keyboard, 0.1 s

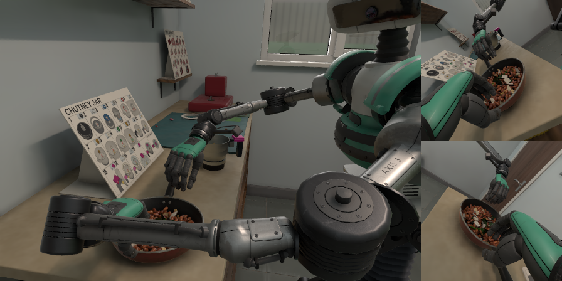R -57 365 708, -15 94 -32, -42 -35 -84, 28, tips 15 25 125, 21 68 126, 4 68 125, -13 69 122, -28 71 109. L -135 372 477, 6 94 33, -16 34 -93, 28, tips 15 -26 124, 21 -68 125, 4 -68 125, -12 -69 122, -27 -71 109. Base. Camera 1244, 1 32 95, 100 -3 0

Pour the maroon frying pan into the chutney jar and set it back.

R> a2 f6 s5 L> f7 w1
